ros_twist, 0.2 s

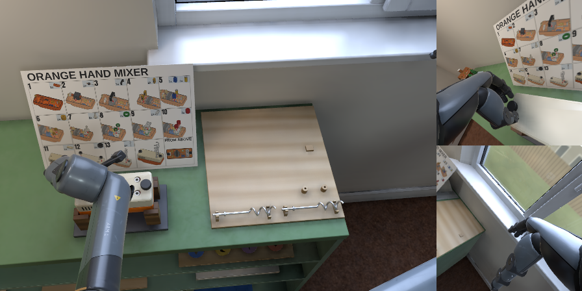R 420 -331 405, 0 0 -100, 100 -1 0, 96, tips 17 -13 122, 29 106 123, 6 107 125, -18 107 121. L 607 480 161, 0 -1 -100, -90 -45 1, 30, tips 17 -23 123, 26 -70 124, 6 -70 124, -13 -40 66. Camera 104 381 1011, 48 -24 -84, -41 -91 4

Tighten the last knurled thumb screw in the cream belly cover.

right_twist: {linear: {x: 0.000, y: 0.000, z: 0.000}, angular: {x: 0.00, y: 0.00, z: 0.00}}
right_gripper: {position: 0.096}
right_thumb: {thumb_x: 0.000, thumb_y: 0.000, thumb_z: 0.000}
right_index: {index_x: 0.000, index_y: 0.000, index_z: 0.000}
right_middle: {middle_x: 0.000, middle_y: 0.000, middle_z: 0.000}
right_ring: {ring_x: 0.000, ring_y: 0.000, ring_z: 0.000}
left_twist: {linear: {x: 0.001, y: 0.000, z: -0.005}, angular: {x: 0.00, y: -0.03, z: 1.95}}
left_gripper: {position: 0.030}
left_thumb: {thumb_x: 0.000, thumb_y: 0.000, thumb_z: 0.000}
left_index: {index_x: 0.000, index_y: 0.000, index_z: 0.000}
left_middle: {middle_x: 0.000, middle_y: 0.000, middle_z: 0.000}
left_ring: {ring_x: 0.000, ring_y: 0.000, ring_z: 0.000}
